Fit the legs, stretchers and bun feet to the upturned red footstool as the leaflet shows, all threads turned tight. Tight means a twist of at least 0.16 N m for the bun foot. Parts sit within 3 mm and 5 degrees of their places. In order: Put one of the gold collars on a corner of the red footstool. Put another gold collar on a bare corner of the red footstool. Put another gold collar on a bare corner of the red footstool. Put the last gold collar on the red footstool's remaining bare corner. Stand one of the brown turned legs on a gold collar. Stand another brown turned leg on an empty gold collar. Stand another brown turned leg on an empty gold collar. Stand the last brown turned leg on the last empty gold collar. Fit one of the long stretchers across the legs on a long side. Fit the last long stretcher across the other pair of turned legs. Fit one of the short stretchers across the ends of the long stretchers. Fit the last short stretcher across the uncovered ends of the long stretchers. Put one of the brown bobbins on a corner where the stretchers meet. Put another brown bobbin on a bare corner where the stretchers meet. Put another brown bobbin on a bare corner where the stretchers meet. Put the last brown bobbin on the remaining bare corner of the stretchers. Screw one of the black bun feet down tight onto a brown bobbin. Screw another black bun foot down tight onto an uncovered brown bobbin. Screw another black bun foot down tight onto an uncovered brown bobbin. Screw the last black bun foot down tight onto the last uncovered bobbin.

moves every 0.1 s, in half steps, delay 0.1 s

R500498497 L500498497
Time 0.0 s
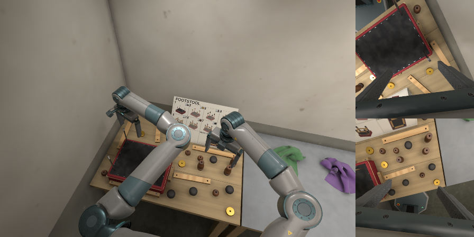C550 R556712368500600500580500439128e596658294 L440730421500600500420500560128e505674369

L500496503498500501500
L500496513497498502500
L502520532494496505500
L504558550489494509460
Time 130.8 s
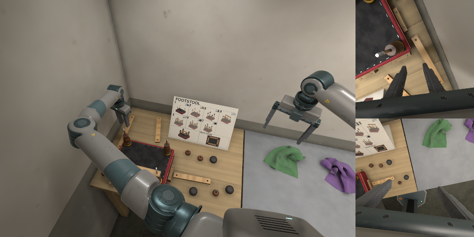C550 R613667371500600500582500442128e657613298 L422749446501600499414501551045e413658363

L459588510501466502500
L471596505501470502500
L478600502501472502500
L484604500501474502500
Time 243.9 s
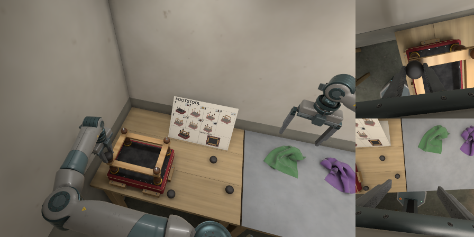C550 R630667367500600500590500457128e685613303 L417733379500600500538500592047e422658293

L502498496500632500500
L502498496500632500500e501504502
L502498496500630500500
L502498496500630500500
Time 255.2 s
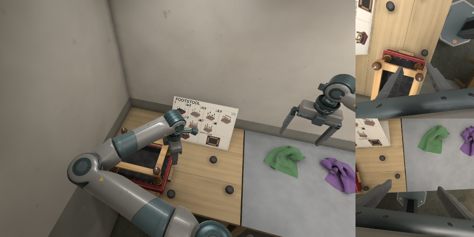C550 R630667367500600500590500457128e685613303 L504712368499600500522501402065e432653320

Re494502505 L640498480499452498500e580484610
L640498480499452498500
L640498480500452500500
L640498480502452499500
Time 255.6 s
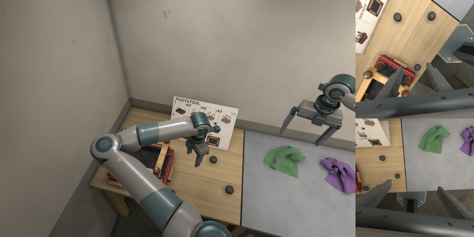C550 R630667367500600500590500457128e685613303 L528712366499600500548500413065e445651339

L639498479502452499500
L639500479500452497500e625486593
L639506479499452498500e630486586
L636520481499452498500
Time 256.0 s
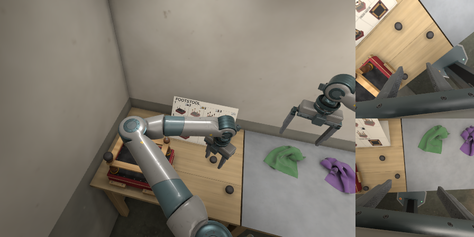C550 R630667367500600500590500457128e685612303 L552712363499600500571501430065e465649357

L630538481500454500500
L619560482502460499500
L603582485502466499500
L581602486502472499500
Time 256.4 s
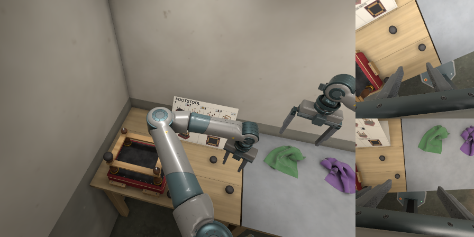C550 R630667367500600500590500457128e685612303 L573720360499600500587501451065e488649369

L561618490500478497500e568570518
L542628492500484497500e546572510
L525634496
L513636497502496499500
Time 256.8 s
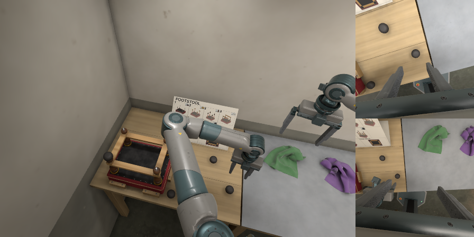C550 R630667367500600500590500457128e685612303 L584740359499600499593500462065e501660373

L503638498
L500638497
L498638497e512580486
L499626498e512570486
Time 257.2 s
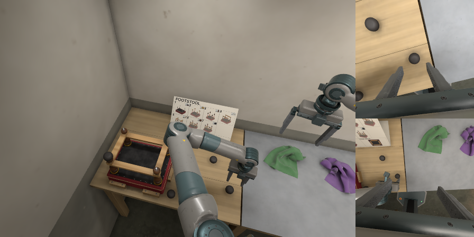C550 R630667367500600500590500457128e685612303 L585764358499600499593500463065e504674372

L499604498e511554488
L499570498
L499536498
L499512498
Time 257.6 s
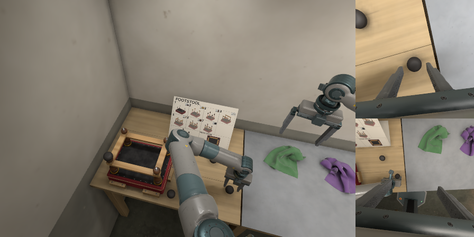C550 R630667367500600500590500457128e685612303 L585781359499600499593500463065e506684370

L500502497502500499500
hold
hold
L500508497
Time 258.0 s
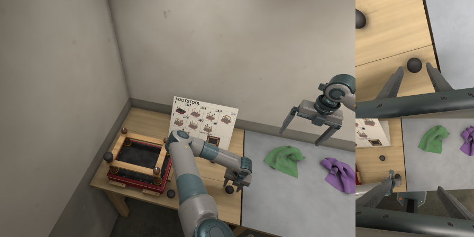C550 R630667367500600500590500457128e685612303 L585782359500600500593500463065e506685370

L498520497
L498532497
L499538498
L502536499
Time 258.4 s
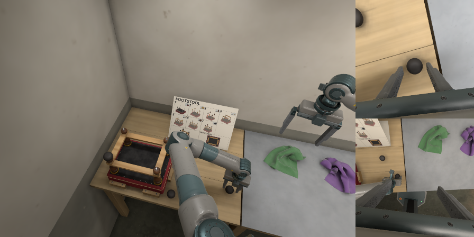C550 R630667367500600500590500457128e685612303 L584786358500600500593500463065e506687369

L500532497
L500520497
hold
hold
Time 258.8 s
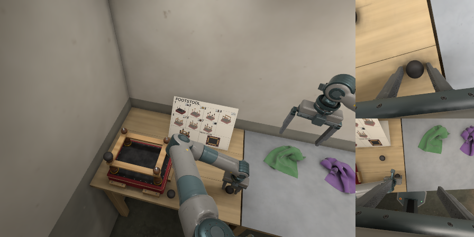C550 R630667367500600500590500457128e685612303 L584791359500600500593500463065e507690368

L502500496500500500460
L502498496500500500460
L502498499500500500460
L502498499500500500490
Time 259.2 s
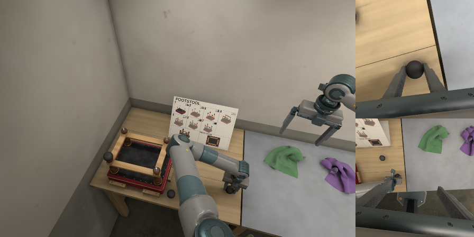C550 R630667367500600500590500457128e685612303 L584792358500600500593500463048e507691368

L502498499500500500490
L500498497500500500490
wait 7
L499500498
hold
hold
L490478497501496502500
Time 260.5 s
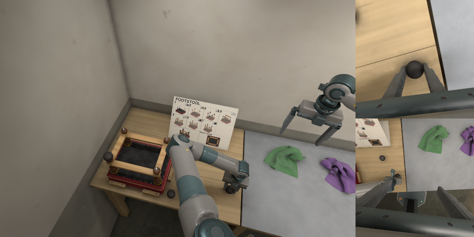C550 R630667367500600500590500457128e685612303 L584792359500600500593500463048e507691368

L475456497501490502500e473472504
L445430498502476499500e438456499
L415418499500464500500
L395414497500456500500
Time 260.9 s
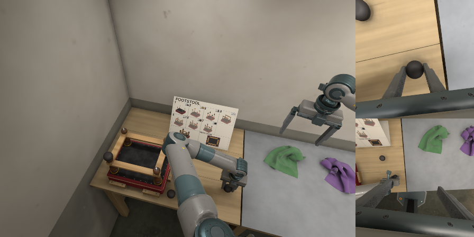C550 R630667367500600500590500457128e685612303 L579784359500600501596500471048e502687368

L385414497498452501500
L385416497498450501500
L383420498498450501500
L385422497498450501500e381442444
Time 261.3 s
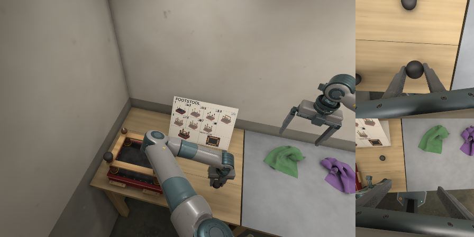C550 R630667367500600500590500457128e685612303 L559770359501600500600499500048e481678363

L383422498500450500500e386440434
L385420497498450501500
L385420497500452503500
L384422495500452503500
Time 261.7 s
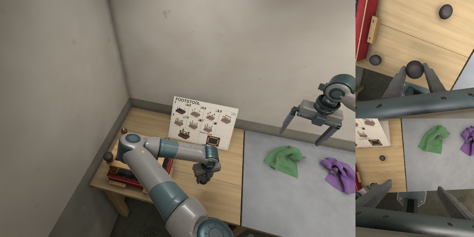C550 R630667367500600500590500457128e685612303 L539757359501600500596499529048e459668352

L385422497501452502500
L383424498500450500500
L385422497500450500500
L382424497498450501500
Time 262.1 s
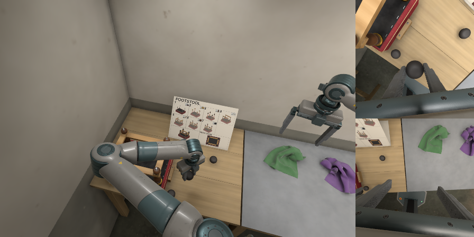C550 R630667367500600500590500457128e685612303 L519743359501600501583499555048e442660335

L385426497498450501500
L383430498498450501500
L388438497500452500500e453486399
L403458498501460502500e467494417
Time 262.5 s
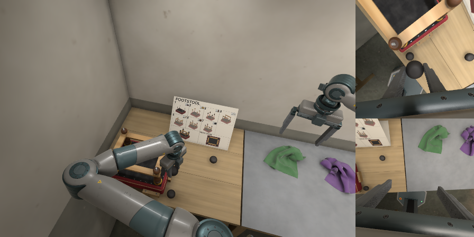C550 R630667367500600500590500457128e685612303 L499731359501600500563500578048e429654315

L428480496501470502500
L456494496500482503500
hold
hold
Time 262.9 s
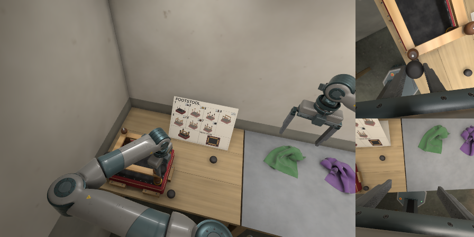C550 R630667367500600500590500457128e685613303 L487728359500600500549500587048e424653302

hold
hold
hold
L482498507
L467498516
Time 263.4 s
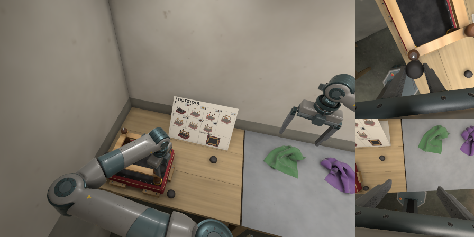C550 R630667367500600500590500457128e685613303 L486728359500600500548500587048e424653302

L462498520
L471498515
L483500508
L494502502
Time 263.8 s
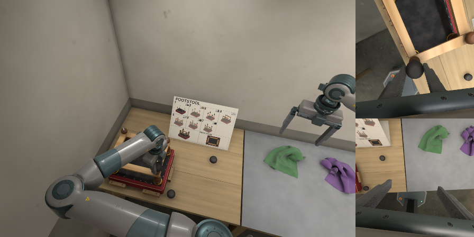C550 R630667367500600500590500457128e685613303 L481728362500600500548500587048e423652300

L499506498
L500508497
L500514497
L500518497
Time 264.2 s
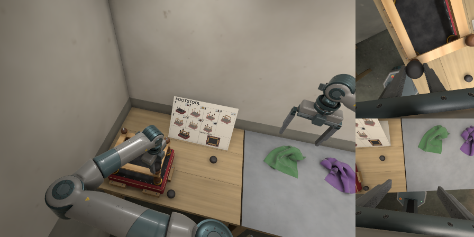C550 R630667367500600500590500457128e685613303 L480729363500600500549500587048e423652300

L500514497
hold
L502500496
hold
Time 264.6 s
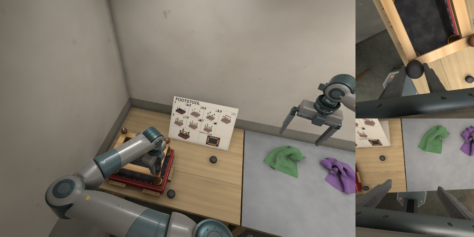C550 R630667367500600500590500457128e685613303 L480732363500600500549500587048e424652300

hold
L502500496500544500500
L502500496500588500500e500502503
L502500496500620500500
L502500496500630500500
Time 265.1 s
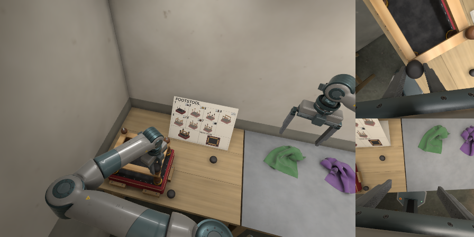C550 R630667367500600500590500457128e685613303 L480732363500600500566500575048e424652300

L502500496500634500500e499506506
L502500496500636500500
L502500496500636500500
L502500496500634500500
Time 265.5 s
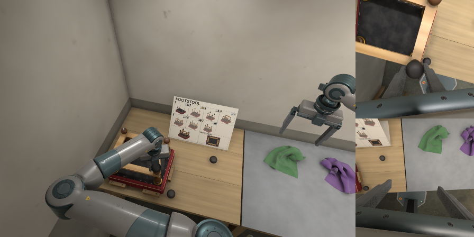C550 R630667367500600500590500457128e685613303 L480732363500600500600500508048e423653300

L502500496500634500500
L502500496500634500500e501500504
L502500496500636500500
L502500496500636500500
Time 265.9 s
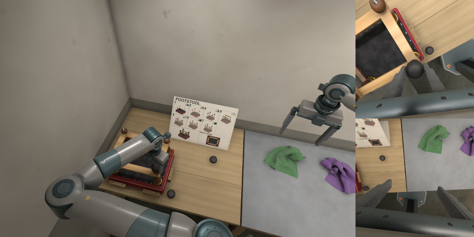C550 R630667367500600500590500457128e685613303 L480732363500600500575500434048e423652300

L502500496500634500500e501506507
L502500496500634500500
L502500496500634500500
L502500496500634500500
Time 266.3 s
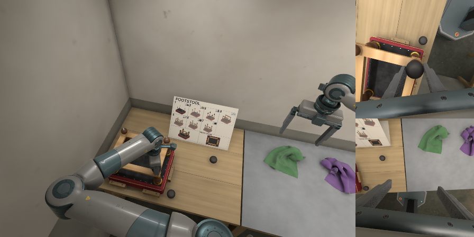C550 R630667367500600500590500457128e685612303 L480732363500600500506500400048e423652300

L502500496500634500500
L502500496500634500500
L502500496500634500500e501502504
L502500496500634500500
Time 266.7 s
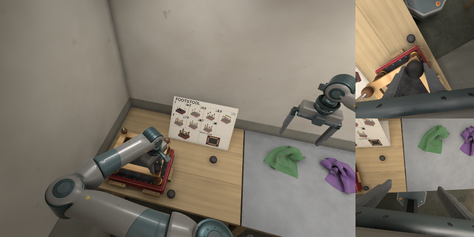C550 R630667367500600500590500457128e685612303 L480732363500600500433500426048e424651300

L502500496500634500500
L502500496500634500500
L502502496500634500500e501506507
L502502496500628500500
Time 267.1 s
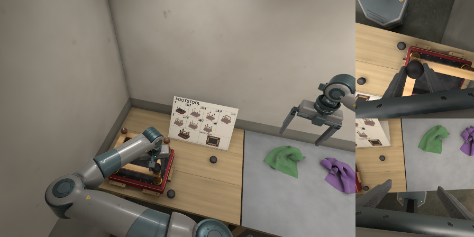C550 R630667367500600500590500457128e685613303 L480732363500600500400500496048e424651300

L502500496500594500500
L502500496500552500510
L502500496500512500508
L502498496500484500500
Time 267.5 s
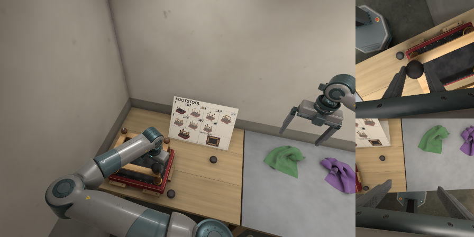C550 R630667367500600500590500457128e685613303 L480732363500600500415500552058e424652300

L500496497500444500500
L500496497500406500500
L500498497501380502500
L502498499501368502500e499506506
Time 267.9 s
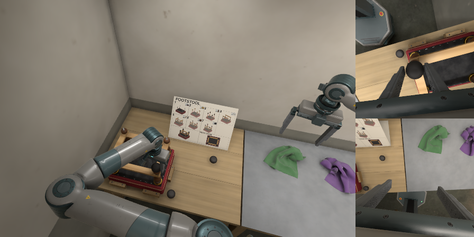C550 R630667367500600500590500457128e685613303 L480732363500600500404500529056e424651300

L503498498500366500500
L503498498502366499500
L500498497500366500500
L500496497500366500500
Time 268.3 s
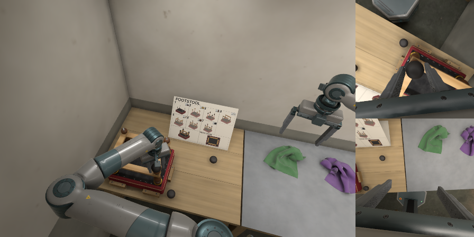C550 R630667367500600500590500457128e685612303 L480732363500600500412500453056e424652300

L500496497500366500500e501504504
L502498496500366500500
L502498496500366500500
L500498497500366500500
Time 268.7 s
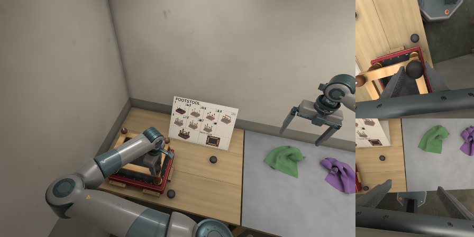C550 R630667367500600500590500457128e685613303 L480732363500600500472500404056e424652300

L500498497500364500500e500504503
L502496499501364502500
L503496498501366502500
L502498496501366502500
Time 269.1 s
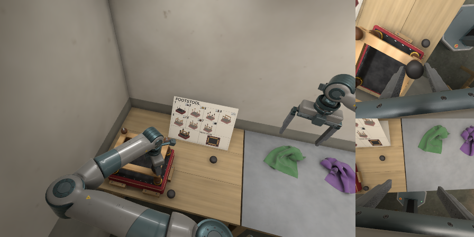C550 R630667367500600500590500457128e685613303 L480732363500600500550500414056e424652300

L500498497500366500500e498504501
L500498497502366499500
L500498497502366499500
L502498496500366500500
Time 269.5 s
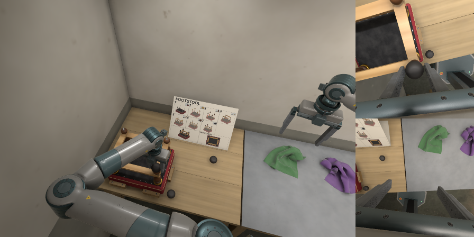C550 R630667367500600500590500457128e685613303 L480732363500600500597500476056e424652300

L502498496500366500500e501506507
L502498499500366500500
L502498499500366500500
L500498497500364500500
